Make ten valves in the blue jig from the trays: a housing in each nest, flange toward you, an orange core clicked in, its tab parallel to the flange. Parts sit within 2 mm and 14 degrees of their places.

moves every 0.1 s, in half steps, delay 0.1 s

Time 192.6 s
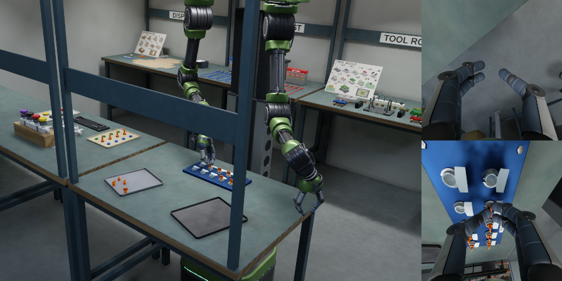C522 R505711714525597496549491586000t500491645i512507646m488507646e470629808 L601701593500600500598500521024t500521645i512480647m488480646e576632674

R507502497513500519500
R509500494517500527500
R512500494519500529500
R511502495515500523500
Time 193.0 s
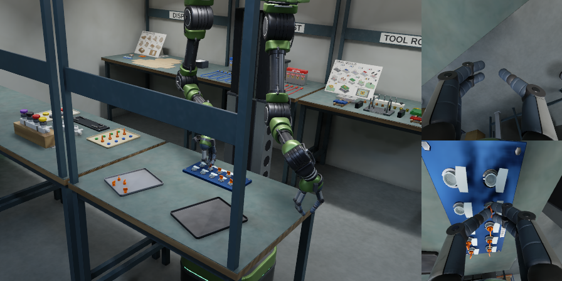C522 R506711713514599503550490586000t500491645i512507646m488506646e469631803 L601701593500600500598500521024t500521645i512480647m488480646e576632674

R506504499509500514500
hold
hold
hold
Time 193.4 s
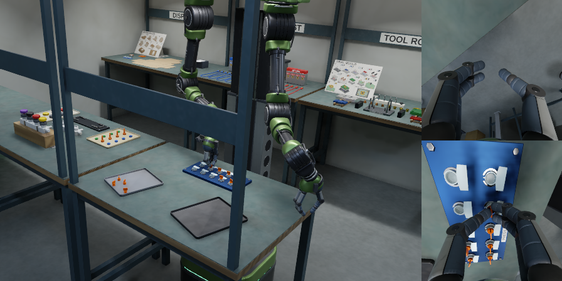C522 R507712713506599509551489585000t500491645i512507646m488506646e470634796 L601701593500600500598500521024t500521645i512480647m488480646e576632674

hold
hold
hold
Ri500496499m500498500
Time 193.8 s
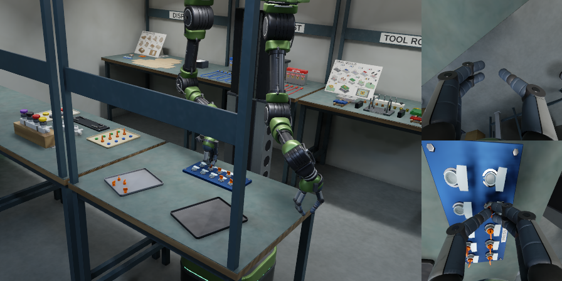C522 R507712713506599509551489585000t500491645i512507646m488506646e471634796 L601701593500600500598500521024t500521645i512480647m488480646e576632674

Rt500502500i500498500m500499500
Rt500499500i500501500m500501500
Rt500498500i500502500m500501500
Rt500496500i500503500m500503500
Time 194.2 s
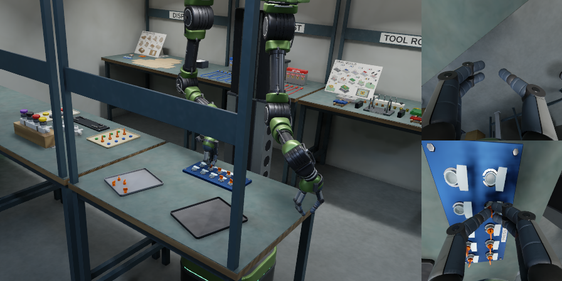C522 R507712713506599509551489585000t500490645i512508647m488507646e471634796 L601701593500600500598500521024t500521645i512480647m488480646e576632674

Rt500496500i500504500m500504500
Ri500504500m500505500
Rt500498500
Ri500502500m500503500
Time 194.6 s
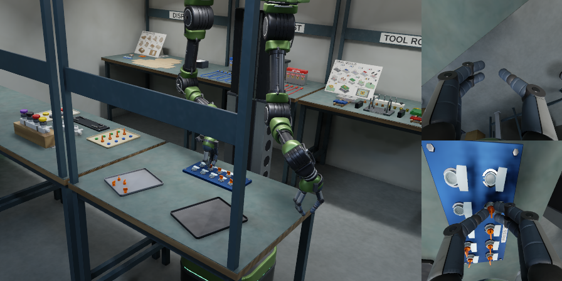C522 R507712713506599509551489585008t500487645i512512647m488511646e471634796 L601701593500600500598500521024t500521645i512480647m488480646e576632674

Rt500499500
Ri500501500
Rt500499500
hold
R500484503
R499466502
R484458495500506500500
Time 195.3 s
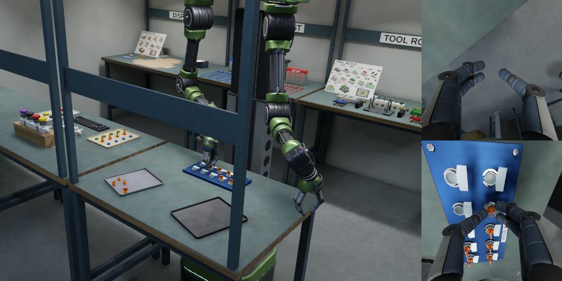C522 R507712713506599509551489585011t500485645i512514647m488514646e470634796 L601701593500600500598500521024t500521645i512480647m488480646e576632674

R462460485500516500500
R424470469502528501500
R389478452500540500500
R365486441500546500500
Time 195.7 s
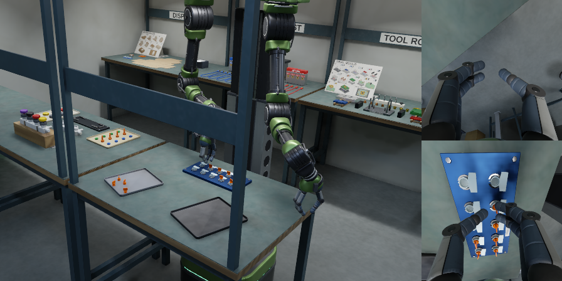C522 R501705710507599509557489581011t500485645i512514647m488514646e473633798 L601701593500600500598500521024t500521645i512480647m488480646e576632674

R354492436499550502500
R351496436499552502500
R348498437500552503500
R348498437500552503500
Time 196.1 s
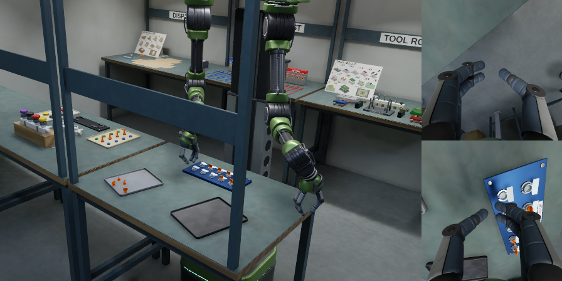C522 R482703701510599507575488565011t500485645i512514647m488514646e484635793 L601701593500600500598500521024t500521645i512480647m488480646e576632674

R348498437500552503500
R349498435499552502500
R349498435499552502500
R348498434500552503500
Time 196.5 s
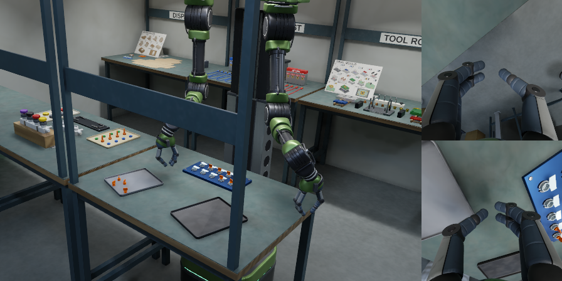C522 R454703689511599504592488537011t500485645i512514647m488514646e486638777 L601701593500600500598500521024t500521645i512480647m488480646e576632674

R347500436500552503500
R347506436500550503500
R351516436499550502500
R373530447499544502500
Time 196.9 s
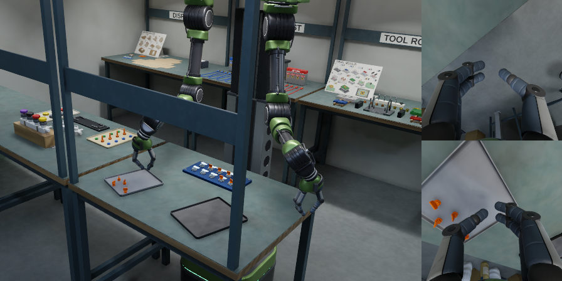C522 R428704678512599501599488508011t500485645i512514647m488514646e477636756 L601701593500600500598500521024t500521645i512480647m488480646e576632674

R401544460499536502500
R440540477500524503500
hold
R491506499
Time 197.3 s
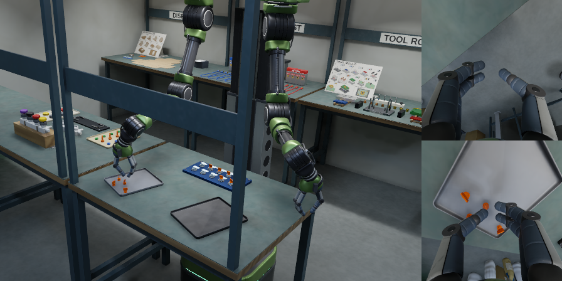C522 R411709671512599498598488487011t500485645i512514647m488514646e465630740 L601701593500600500598500521024t500521645i512480647m488480646e576632675

hold
hold
hold
R499510502500494500500
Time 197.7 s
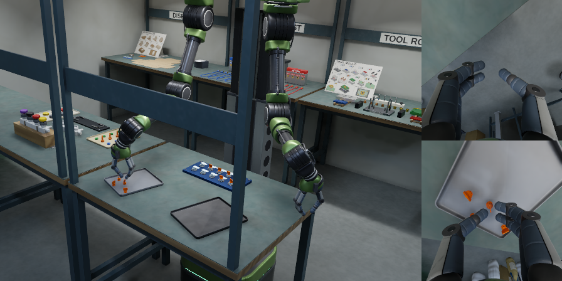C522 R409711670511599498598489484011t500485645i512514647m488514646e464630739 L601701593500600500598500521024t500521645i512480647m488480646e576632675

R499520502500490500500
R499524502
R500522503
hold
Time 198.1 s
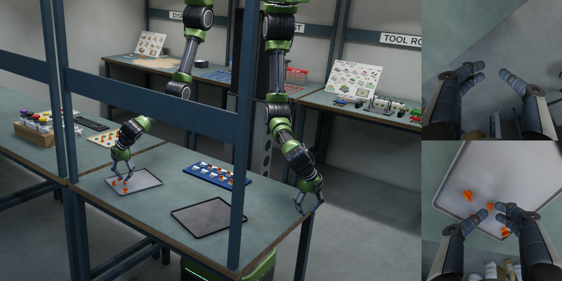C522 R409714670511599499599489488011t500485645i512514647m488514646e464629738 L601701593500600500598500521024t500521645i512480647m488480646e576632675

hold
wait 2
Rt500504500i500495500m500495500
hold
Rt500504500i500495500
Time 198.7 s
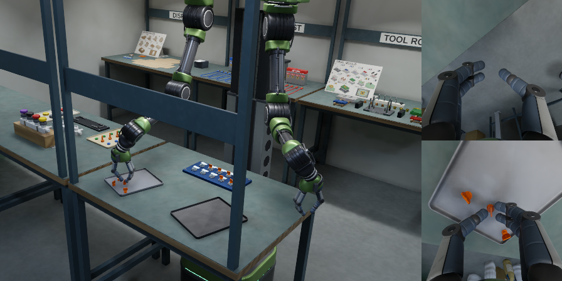C522 R409715670511599499599489488010t500485645i512513647m488513646e463629738 L601701593500600500598500521024t500521645i512480647m488480646e576632675

Rt500505500i500494500m500495500
Ri500495500m500495500
Rt500505500m500495500
R500486503t500502499i500498499m500499499
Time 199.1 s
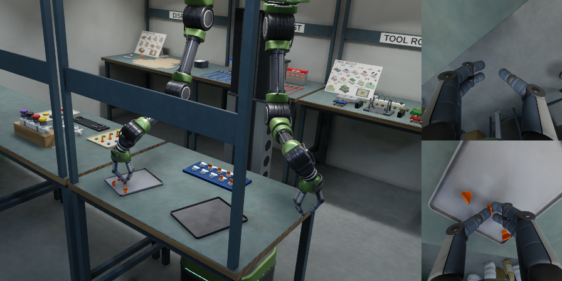C522 R409715670511599499599489488001t500490645i512508647m488508647e463629738 L601701593500600500598500521024t500521645i512480647m488480646e576632675

R499466504t500505497i500496497m500497497
R511448505497494500500
R535442513496486499500t500506498i500494498m500495498
R575450522493474500500
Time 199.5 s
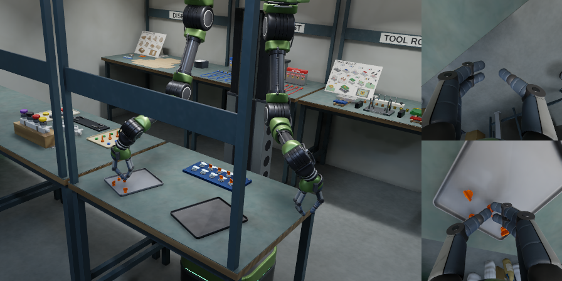C522 R409711670511599498599489489000t500491645i512507646m488507646e465630740 L601701593500600500598500521024t500521645i512480647m488480646e576632675

R618462531493462500500
R651476540490452500500
R668486545490448497500
R672494546488446496500
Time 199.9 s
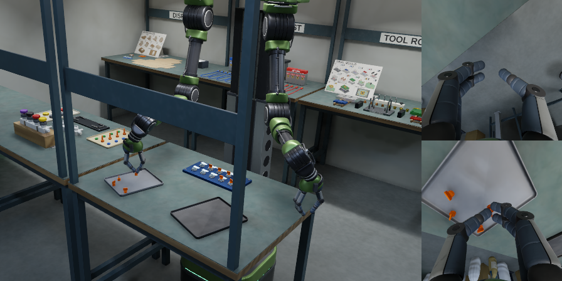C522 R422705673511599497599489504000t500491646i512506647m488507646e476636754 L601701593500600500598500521024t500521645i512480647m488480646e576632675

R672498546489446495500
R672502546489446495500
R672502546487446493500
R672502546489446492500
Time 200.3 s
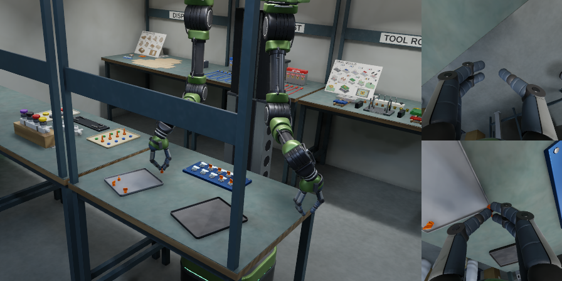C522 R454703681513599494592490538000t500491646i512506647m488507646e485638774 L601701593500600500598500521024t500521645i512480647m488480646e576632674

R675502545490446490500
R675506545490444490500
R675512545491444489500
R655518541493450490500
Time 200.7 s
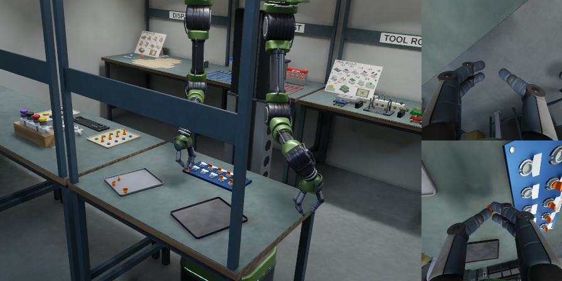C522 R483704687519598493575490565000t500491646i512506647m488507646e484636788 L601701593500600500598500521024t500521645i512480647m488480646e576632674

R624526533494458491500
R584526524496472492500
R547518514497484493500
hold
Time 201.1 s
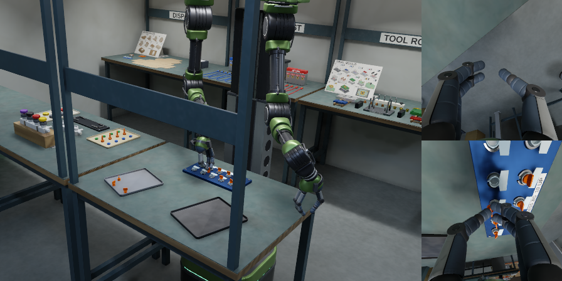C522 R504707692524597495557490581000t500491646i512506647m488507646e479635792 L601701593500600500598500521024t500521645i512480647m488480646e576632674

hold
hold
R499500502500500500500
hold
R500504500500502500500
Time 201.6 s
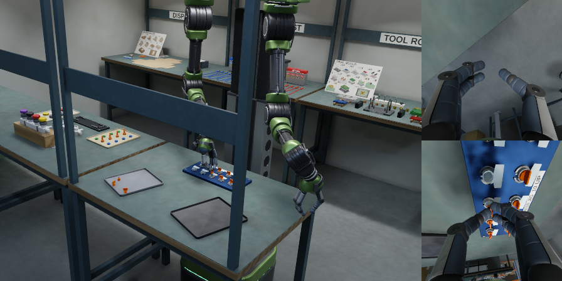C522 R508708693526596496553489584000t500491646i512506647m488507646e478635792 L601701593500600500598500521024t500521645i512480647m488480646e576632674

R500506500500504500500
R500510500
R499510502
R498510503
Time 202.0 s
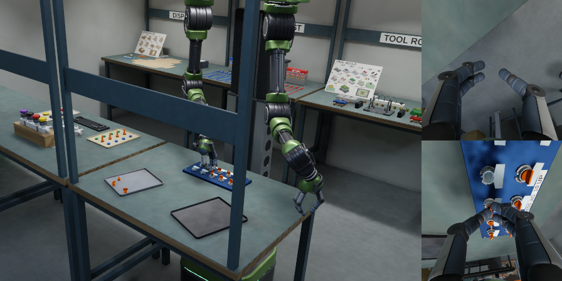C522 R508709693526596495555489583000t500491646i512506647m488507646e478635791 L601701593500600500598500521024t500521645i512480647m488480646e576632674

R498508503
R498506503502500504500
R502502501506500509500
R506500499511500515500
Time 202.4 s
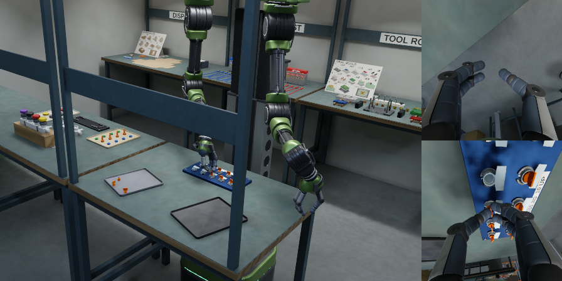C522 R507711693525597496555489583000t500491646i512506647m488507646e479636791 L601701593500600500598500521024t500521645i512480647m488480646e576632674

R510500497516500522500
R509500494517500527500
R511502495519500529500
R507502497
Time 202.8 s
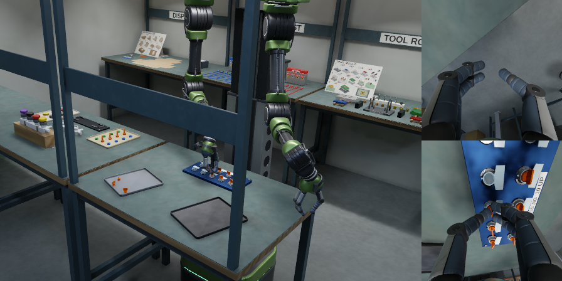C522 R508711693515599503556489582000t500491646i512506647m488507646e479637784 L601701593500600500598500521024t500521645i512480647m488480646e576632674

R503504500507500510500
hold
hold
hold
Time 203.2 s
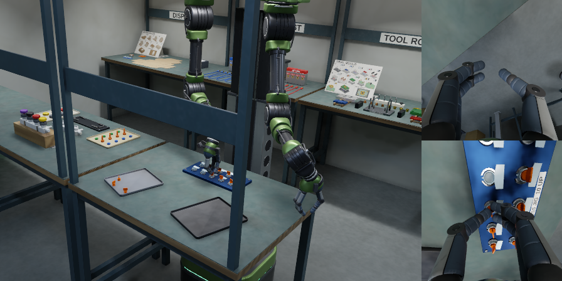C522 R509712692506599509557489581000t500491646i512506647m488507646e481637779 L601701593500600500598500521024t500521645i512480647m488480646e576632674

hold
hold
Rt500503499i500497499m500498500
Rt500499500i500499500m500499500
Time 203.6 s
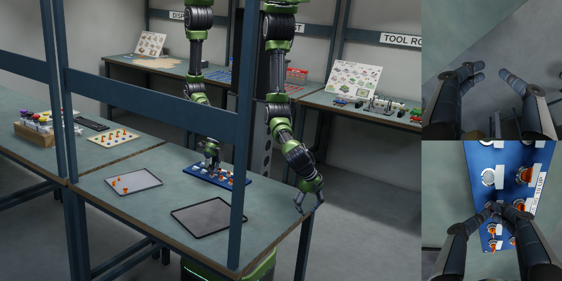C522 R509712692506599509557489581000t500491646i512506647m488507646e481637779 L601701593500600500598500521024t500521645i512480647m488480646e576632674

Rt500498500i500502500m500502500
Rt500497500i500503500m500503500
Rt500496500i500504500m500504500
R500500503t500495500i500507500m500506500
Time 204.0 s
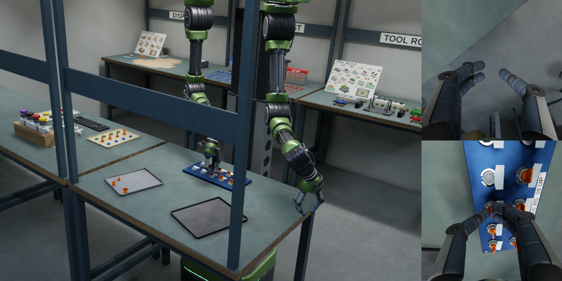C522 R509712692506599509557489581003t500489646i512508647m488509647e481637779 L601701593500600500598500521024t500521645i512480647m488480646e576632674

Rm500504500
Rt500498500
hold
hold
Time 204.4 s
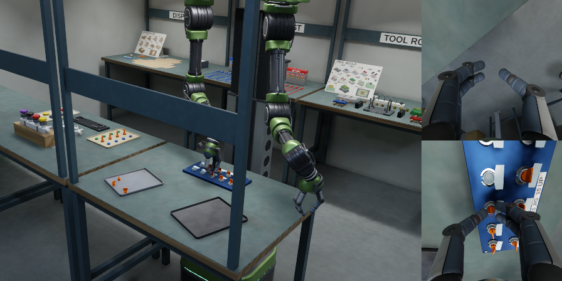C522 R509712692506599509557489581012t500485646i512515647m488514647e481637779 L601701593500600500598500521024t500521645i512480647m488480646e576632674

Ri500500499
hold
R500488503
R500470503
R487458501500504500500
R464458499500508500500
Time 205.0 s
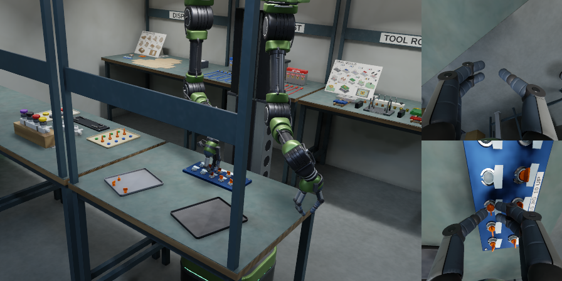C522 R509709692506599509557489581012t500485646i512514646m488514647e481637779 L601701593500600500598500521024t500521645i512480647m488480646e576632674

R429468493500514500500
R388476488500522500500
R357484483500528500500
R340492483500530500500
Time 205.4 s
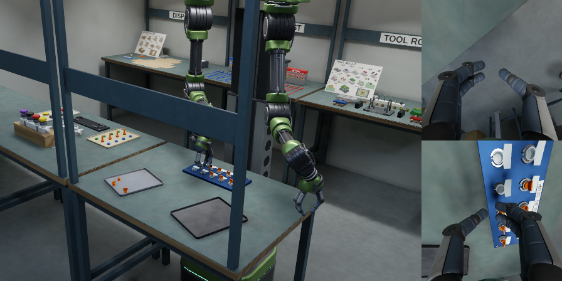C522 R499704691507599509563489577012t500485646i512514646m488514647e481637782 L601701593500600500598500521024t500521645i512480647m488480646e576632674

R335496482499530502500
R334498481499530502500
R334498481499532502500
R332498479499532502500
